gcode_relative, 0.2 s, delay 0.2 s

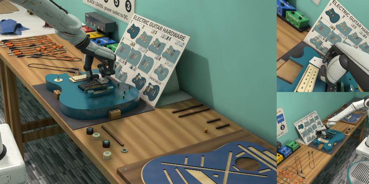R 588 308 842, 4 2 -100, 99 10 5, 1, tips 23 49 149, 26 83 152, 9 61 101, -14 57 90, -30 56 81. Base. Camera 3 -1236 1520, 40 82 -41, 90 -43 2

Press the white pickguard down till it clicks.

G91 G1 X-0.1 Y-0.4 Z-0.1 A0.0 B0.0 C0.0 S0.3
M100 (thumb) -0.7 -6.0 3.7
M100 (index) -1.5 6.1 3.7
M100 (middle) 0.1 0.2 -2.4
M100 (ring) 0.1 1.0 -2.5
M100 (little) -0.1 0.9 -1.9
